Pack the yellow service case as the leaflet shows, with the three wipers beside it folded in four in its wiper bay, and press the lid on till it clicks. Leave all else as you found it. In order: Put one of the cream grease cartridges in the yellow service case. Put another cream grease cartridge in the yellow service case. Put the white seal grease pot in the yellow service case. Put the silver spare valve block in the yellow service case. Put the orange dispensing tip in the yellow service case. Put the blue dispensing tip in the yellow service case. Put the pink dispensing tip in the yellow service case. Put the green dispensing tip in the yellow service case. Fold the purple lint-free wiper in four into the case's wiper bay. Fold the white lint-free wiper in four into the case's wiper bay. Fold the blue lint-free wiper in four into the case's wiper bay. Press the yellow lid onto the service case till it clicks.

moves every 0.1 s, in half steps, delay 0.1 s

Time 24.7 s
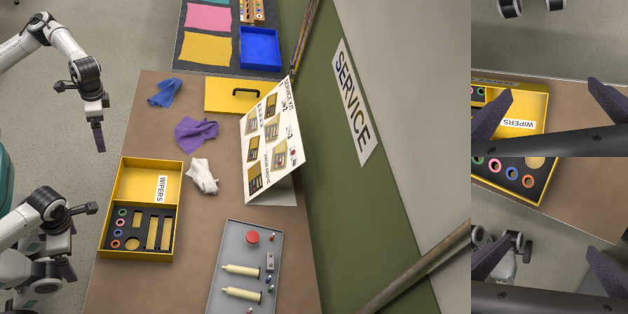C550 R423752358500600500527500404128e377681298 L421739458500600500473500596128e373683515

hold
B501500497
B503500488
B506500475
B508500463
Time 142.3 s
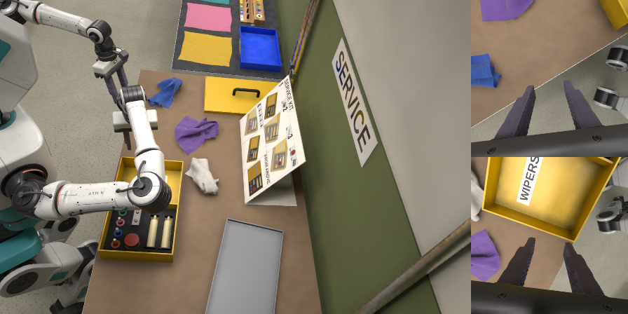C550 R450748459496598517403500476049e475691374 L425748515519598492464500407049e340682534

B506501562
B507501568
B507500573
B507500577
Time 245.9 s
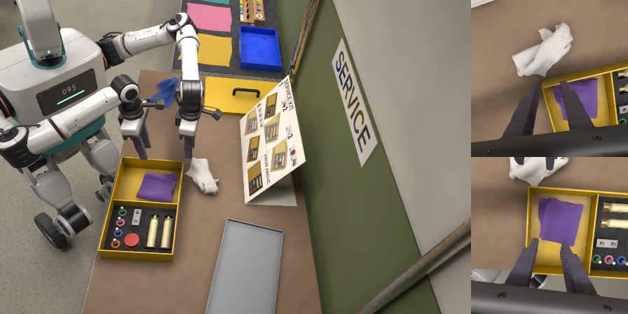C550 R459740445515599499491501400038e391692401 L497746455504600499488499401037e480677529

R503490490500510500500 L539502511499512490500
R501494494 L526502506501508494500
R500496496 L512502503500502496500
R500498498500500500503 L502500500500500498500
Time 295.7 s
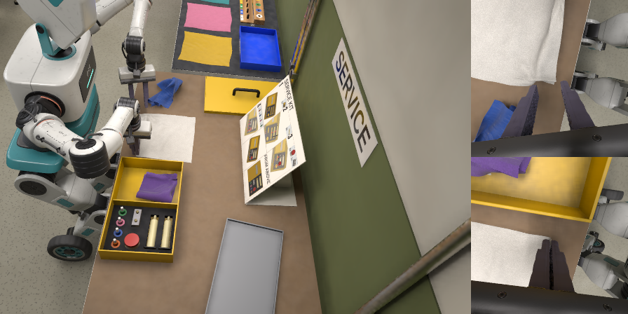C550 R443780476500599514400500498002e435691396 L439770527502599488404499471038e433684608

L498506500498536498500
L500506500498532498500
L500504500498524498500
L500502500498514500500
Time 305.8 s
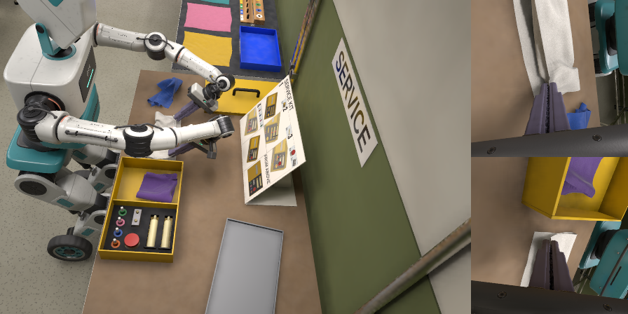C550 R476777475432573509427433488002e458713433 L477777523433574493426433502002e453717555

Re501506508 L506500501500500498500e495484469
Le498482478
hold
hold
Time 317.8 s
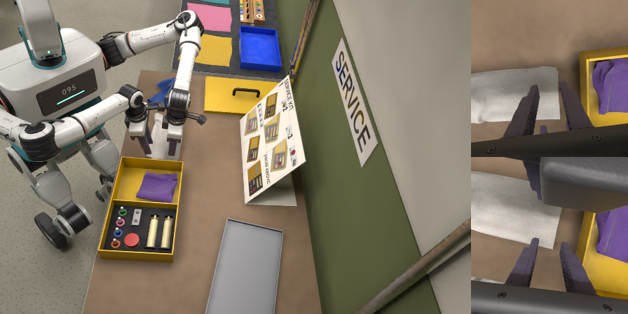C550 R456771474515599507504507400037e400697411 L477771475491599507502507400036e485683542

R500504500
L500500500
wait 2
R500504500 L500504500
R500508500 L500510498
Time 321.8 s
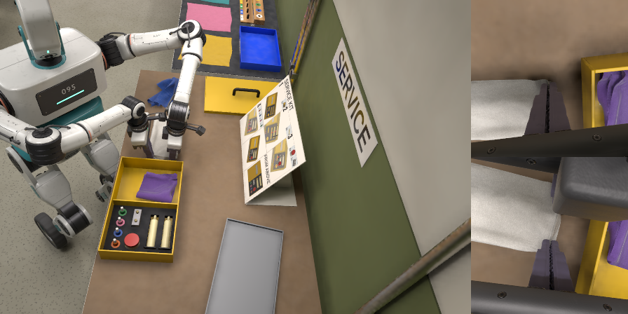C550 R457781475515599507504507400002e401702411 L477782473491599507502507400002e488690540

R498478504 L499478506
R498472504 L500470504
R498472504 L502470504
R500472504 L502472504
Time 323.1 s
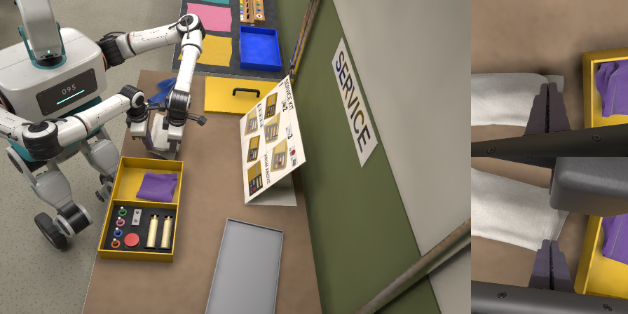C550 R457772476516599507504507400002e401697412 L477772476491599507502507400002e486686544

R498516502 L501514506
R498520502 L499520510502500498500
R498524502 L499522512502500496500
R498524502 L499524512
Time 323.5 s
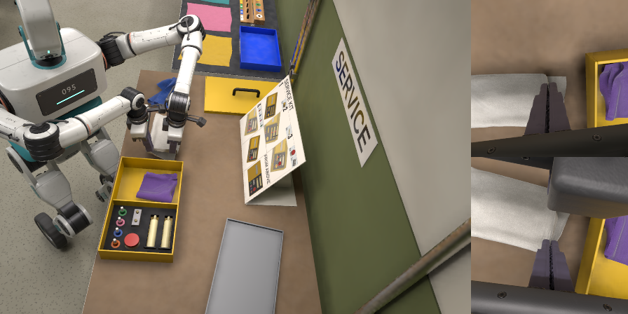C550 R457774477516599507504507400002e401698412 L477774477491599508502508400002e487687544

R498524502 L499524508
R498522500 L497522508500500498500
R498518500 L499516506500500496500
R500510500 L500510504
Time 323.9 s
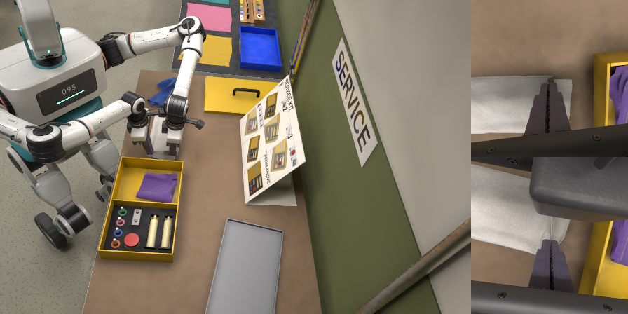C550 R457780477515599507504507400002e402701412 L477780479494599509502509400002e487688544

R498506500
hold
hold
L503502494500500500512
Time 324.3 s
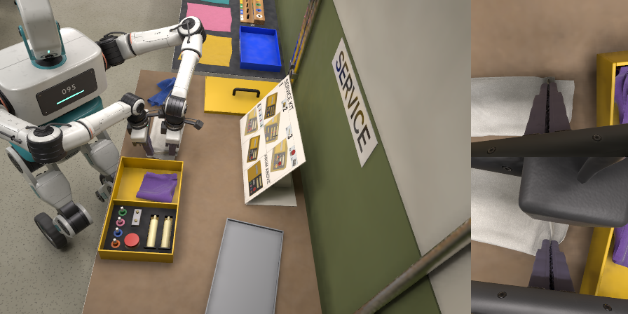C550 R457780477516598507504507400002e402701412 L477781479494599509502509400002e487689544

L503502488500500500524
R498504498502500502500 L501502486
L501500486
hold
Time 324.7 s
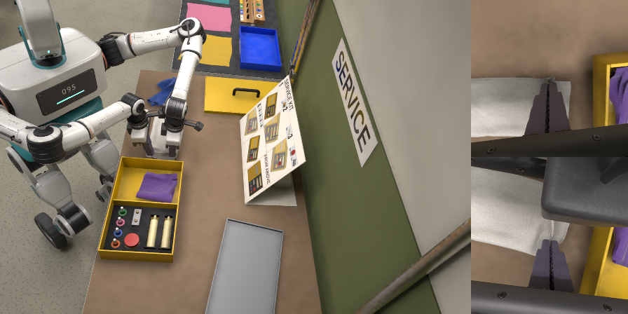C550 R457780477516598508504507400002e402702412 L477781477494599509502509400018e487689541

R500504502
hold
hold
hold
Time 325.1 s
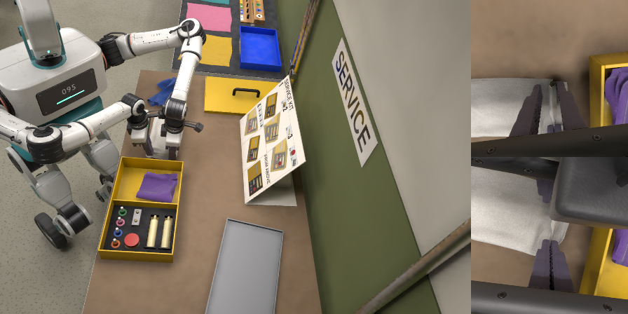C550 R457780477516598508504507400002e402702412 L477781477494599509502509400026e487689541

L500502498500500500503
hold
L500502498
hold
hold
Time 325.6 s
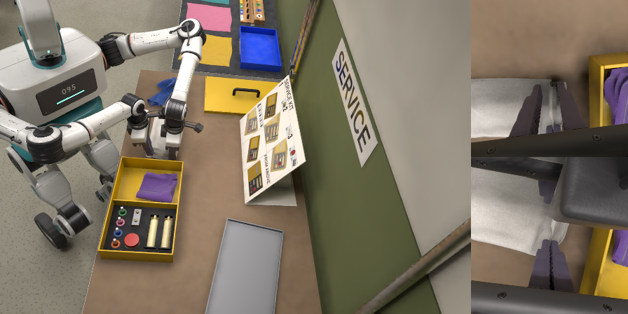C550 R457780477516598508504507400002e402702412 L477781476494599509502509400029e487689541

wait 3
L500504500
L500510500
L500514500
L500514502
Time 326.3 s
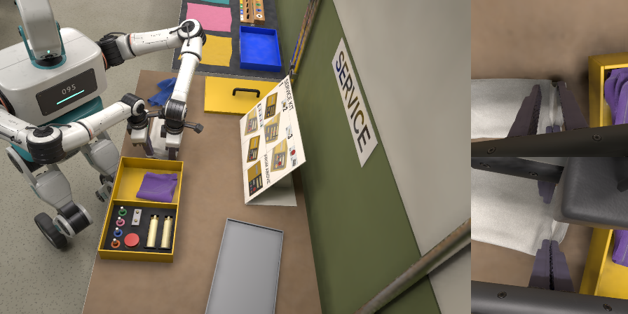C550 R456780477516598508504507400002e402702412 L477782476495599509502509400028e488689540

L500512502
L500510502
L500508502
hold
L500508502502500500493
L499508506
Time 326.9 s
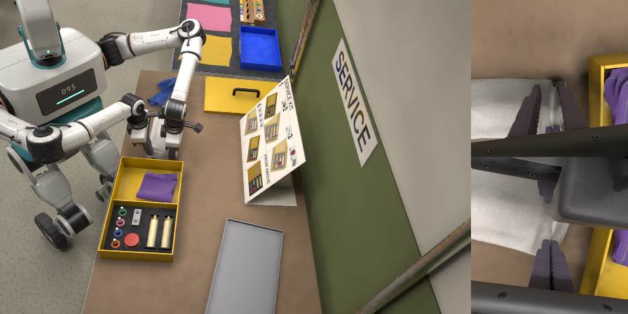C550 R456780477516598508504507400002e402702412 L477782476495600508502508400028e488689541

L499506508
hold
L501506508502500500491
L501506510
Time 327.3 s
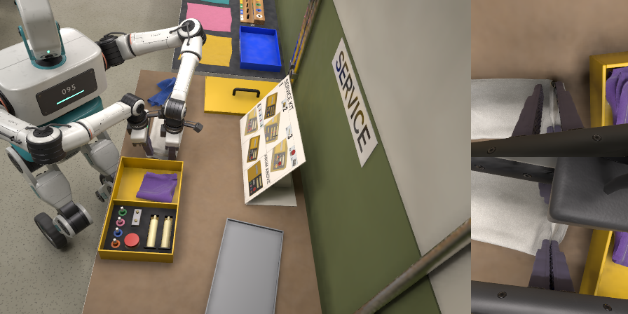C550 R456780477516598508504507400002e402702412 L477782477495600508502508400014e488689542

L499506510
L499506508
L499508508504500502493
L499508508504500502493
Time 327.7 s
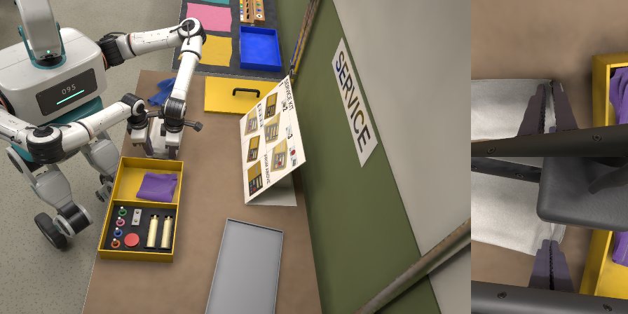C550 R456780477516598508504507400002e402702412 L477782478495600508502508400004e488689543

L499508510
L499508512
L499508512
L499508510502500500500
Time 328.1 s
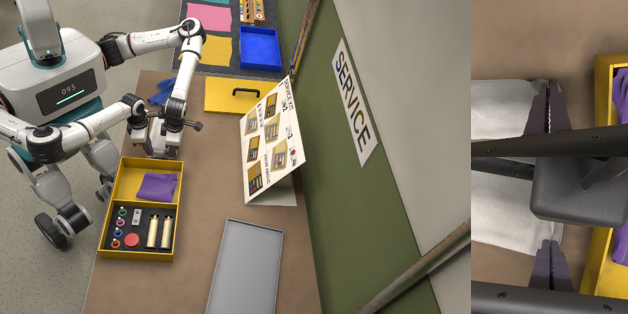C550 R456780477516598508504507400002e402702412 L477782479495600508502508400004e488689543

hold
hold
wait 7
L499506506502500502505
L499504506502500502495
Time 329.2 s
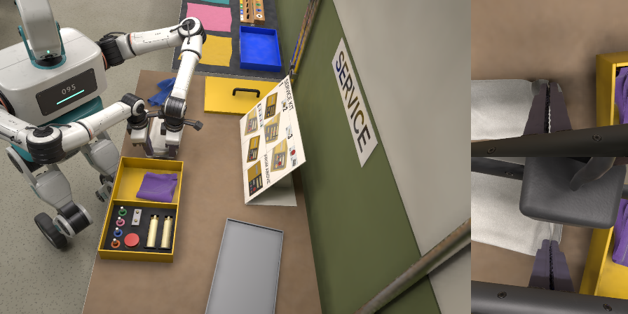C550 R456780477516598508504507400002e402702412 L477782479495600508502508400004e488689544

hold
hold
hold
hold
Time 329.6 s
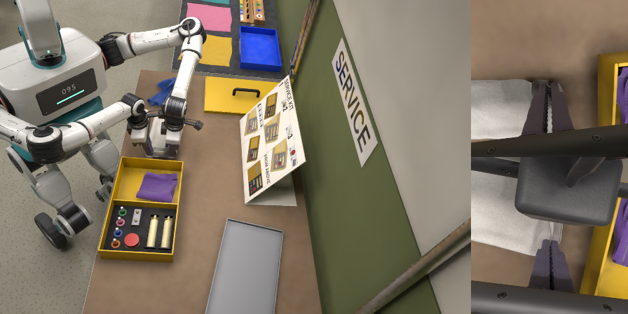C550 R457780477516598508504507400002e402702412 L477782479494599508502509400002e488689544

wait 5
R500500500 L502500502
R500496502 L502494502
R500486504 L502484504
R500476504 L500474504500500502500
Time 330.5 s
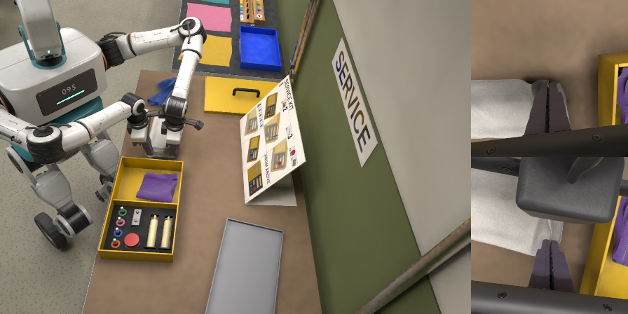C550 R456779477515599508504508400002e402701412 L477780480494599509502509400002e487689545

R500472504 L500468504500500504500
R501472506 L502468504500498504500
R501472506 L502470504
R500474504 L500472504500500502500
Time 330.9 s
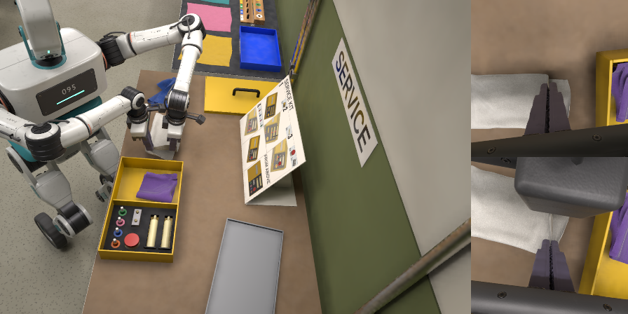C550 R457773478515598508504508400002e402699413 L477774481492599508502509400002e487688547

R500480504 L500480502
R500488504 L502488502500500502500
hold
L500498500
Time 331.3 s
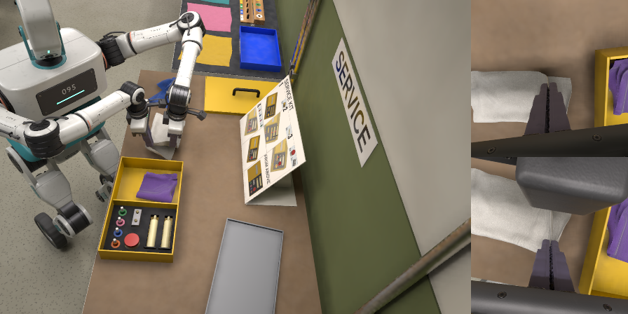C550 R457770479515598508504508400002e401697414 L477770481490599508502508400002e486687549

hold
hold
R498502498498500500500 L500504500
R498508498 L500510500498500498500
R498514498498500498500 L498518498496500498500
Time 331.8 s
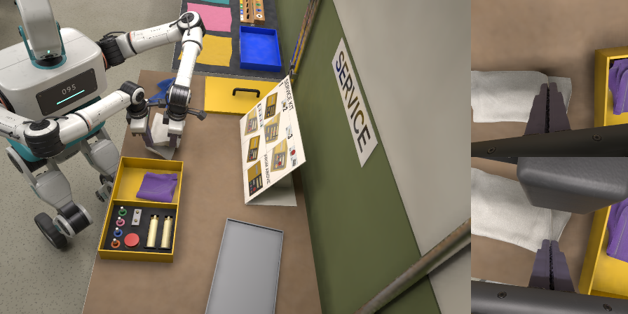C550 R456770479516599507504507400002e401697414 L477771481491599508502508400002e486687549

R498520498496502496500 L498524498496500498500
R498522496496502496500 L498528498496500496500
R498522496496500496500 L498528498496500496500
R498524496496500496500 L496528498496500496500
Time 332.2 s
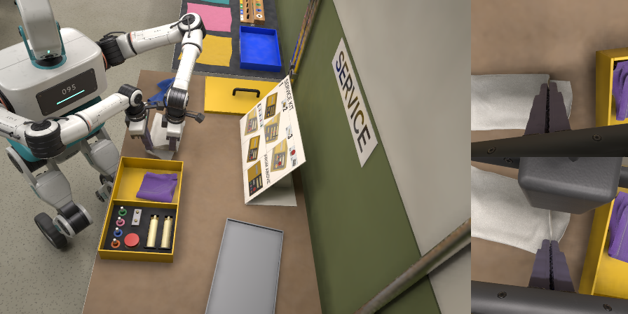C550 R456775478518598505503504400002e402698414 L476777481494600505502505400002e487689549

R498522496 L498526498496500496500
R498518498498500498500 L498520498
R500512496 L500512500
L500506500498500500500
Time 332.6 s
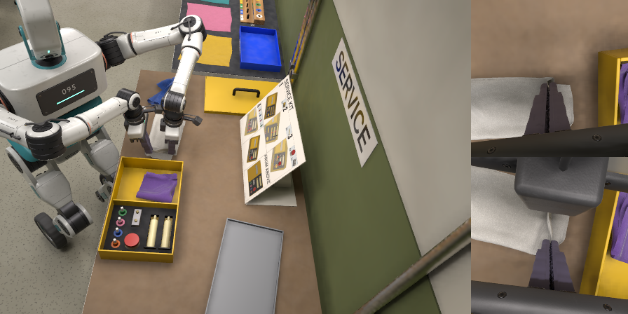C550 R456779477520598503503502400002e402699413 L476781480496600503502503400002e488690549

hold
hold
hold
L501498492500500500512
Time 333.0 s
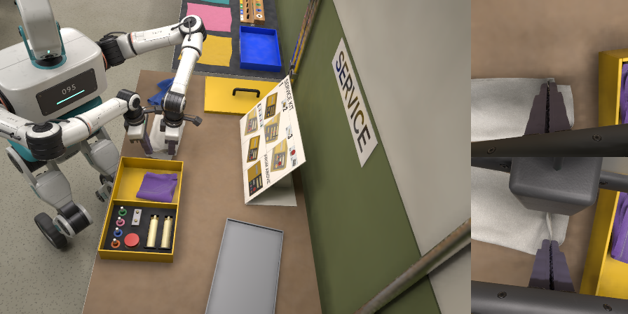C550 R456779477520598503503502400002e402699413 L476781480496600502502503400002e488691550

L501498486500500500522
L501500486
L501500488500500500532
L499500488
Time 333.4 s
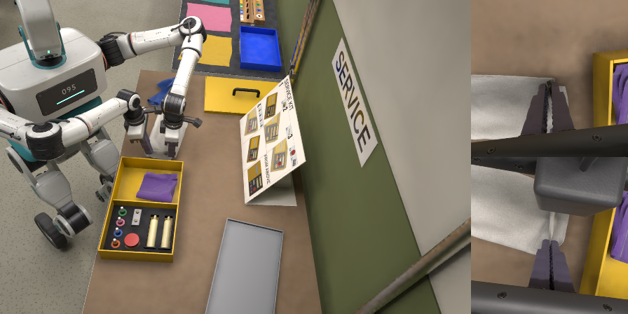C550 R456779477520598503503502400002e402699413 L476781478496600503502503400018e488690547

L499500490
L501500494
Le497492494
hold
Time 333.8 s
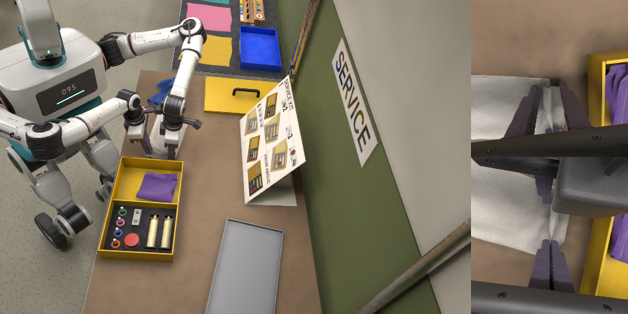C550 R456779477520598503503502400002e402699413 L476781476496600503502503400034e488689545

hold
hold
hold
L502500496492500499496
L505500494486498499500
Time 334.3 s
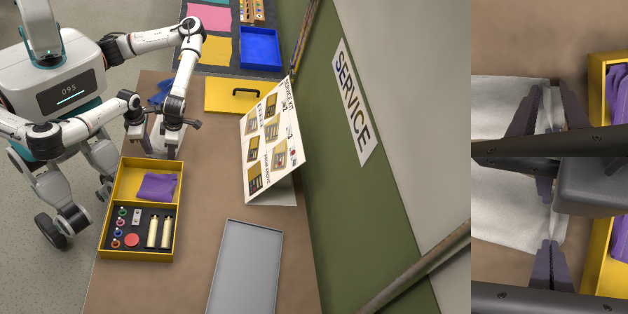C550 R456779477520598503503503400002e402699413 L476781476496600500502501400034e487689546

L502502496490498499500
L500504498
hold
hold
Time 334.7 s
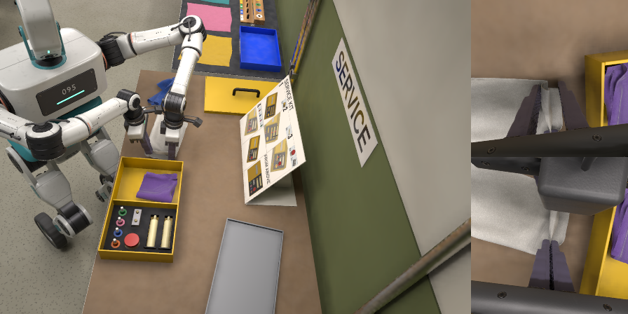C550 R456779477520598503503502400002e402699413 L477782475496600496503496400030e488690549

R494500501 L496500502
R490500501 L490500505
R488500501 L486500505
R488500503 L486500505
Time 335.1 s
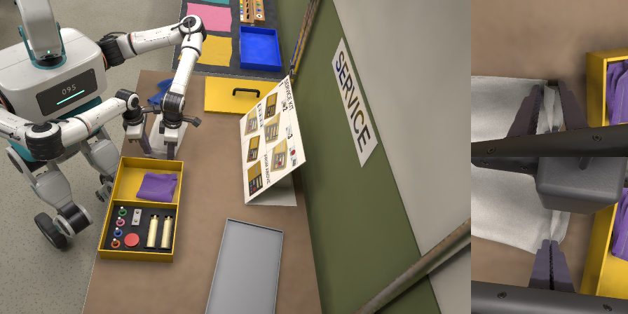C550 R454779478520598503503502400002e401699413 L475782476496600496503496400030e488690549

R490500503 L488500505
R490500501 L490500505
hold
R498500500
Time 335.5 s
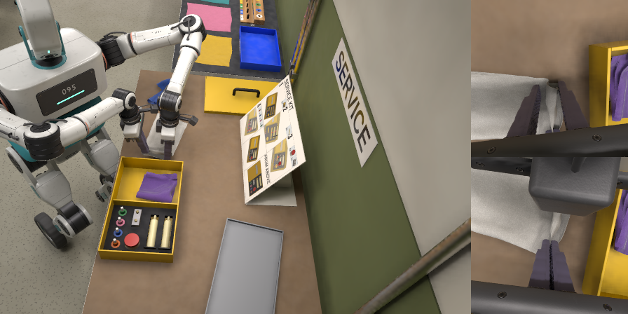C550 R452779478520598503503502400002e401698412 L473782477496600496503496400030e487690550

hold
L500500500
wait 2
L500500500508500501500
L500500500514502501500
L498500500510502501500
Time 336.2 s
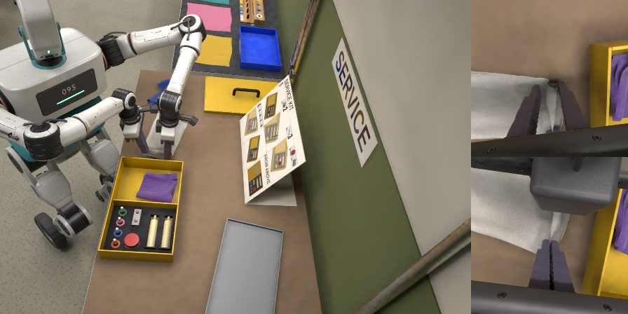C550 R452779478520598503503502400002e401698412 L473781477496600500503500400030e487689546

hold
hold
hold
hold
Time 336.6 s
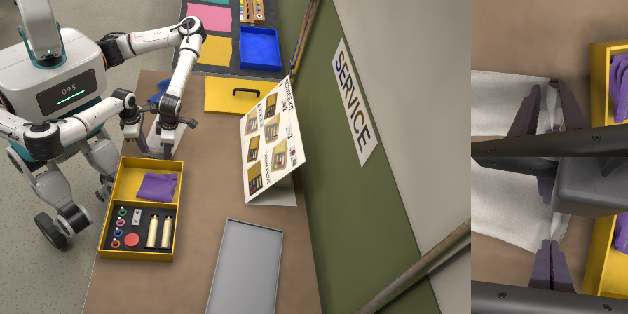C550 R452779478520598503503502400002e401698412 L472782477496600503502503400030e487689545

L500504500
L500510500
L500512500
L500512502
hold
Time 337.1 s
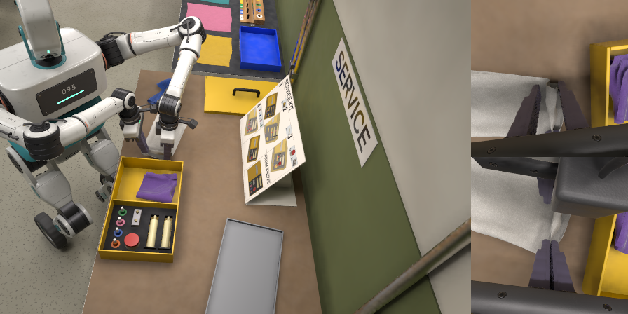C550 R452779478520598503503502400002e401698412 L472782477496600502503502400030e487689545

L500510502
hold
L500510502502500500490
L500508504502500500490
L499508508502500502490
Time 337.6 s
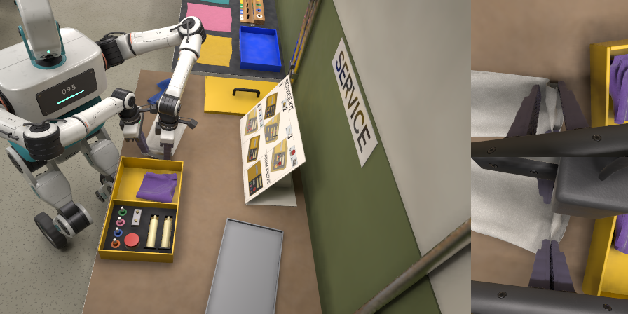C550 R452779478520598503503502400002e401698412 L472782477497600503503503400030e487689545

L499510508
L499510508502500500490
L499510510
L499510508502500500503
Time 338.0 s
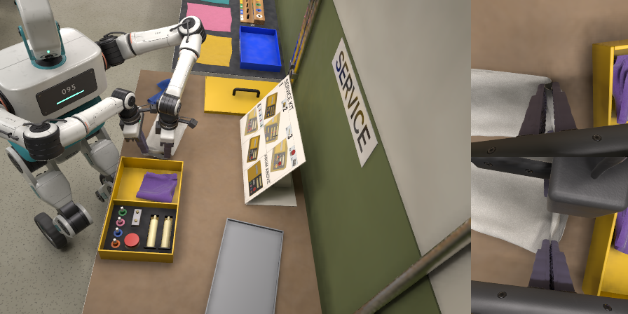C550 R452779478520598503503502400002e401698412 L472782478497600503503503400011e487689545

L499510510
L499510508502500502500
L499510510
L499510510502500502493
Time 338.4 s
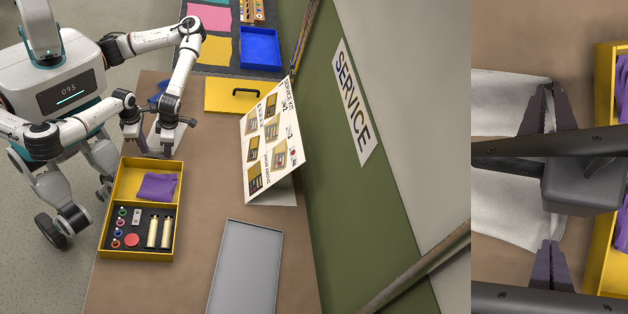C550 R452779478520598503503502400002e401698412 L472782478496600503503503400014e487689546

L499510510502500500493
L499510508502500500493
L499510508
hold
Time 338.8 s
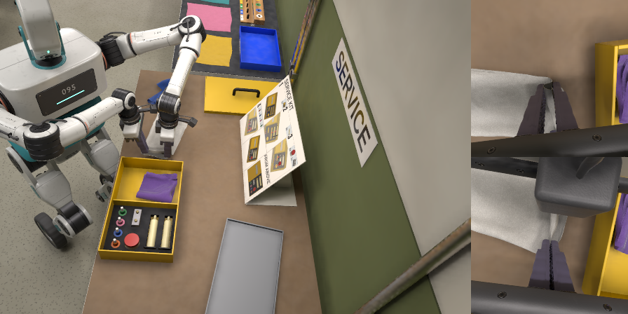C550 R452779478520598503503502400002e401698412 L472782479497600503503503400005e487689547

hold
L500512504502500502500
hold
L500510502
hold
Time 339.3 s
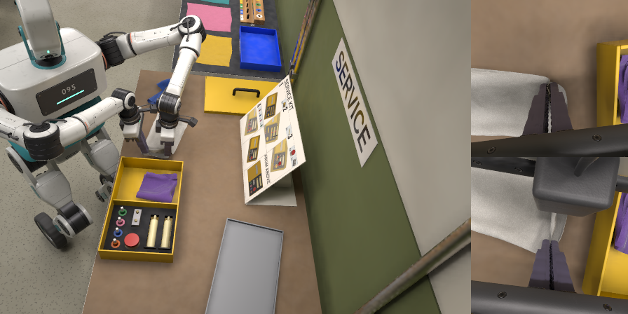C550 R452779478520598503503502400002e401698412 L472782479496600503503503400005e487689547

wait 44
L500508502500500502504
L500506504500500502495
hold
L500506502
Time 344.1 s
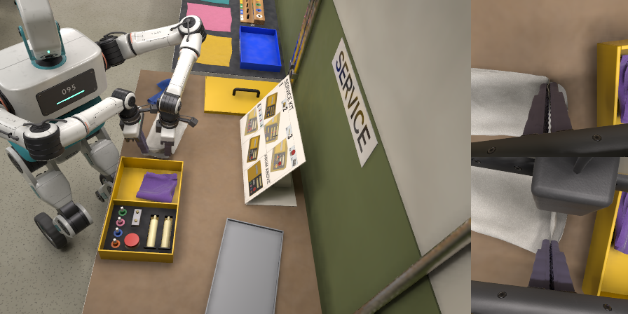C550 R452779478520598503503502400002e401698412 L472782480496600503503503400005e487689547

L500506502502500500500
hold
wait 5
R500498500 L500504502
R500494502 L500498504
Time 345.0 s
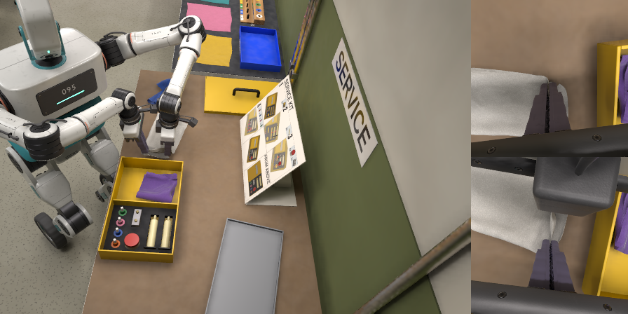C550 R452779478520598503503502400002e401698412 L472782480496600503503504400002e487689547

R502488502 L500490504500500502500
R502486504500500502500 L500484504
R500484504502500504500 L500480504500500502500
R500482504 L499478506
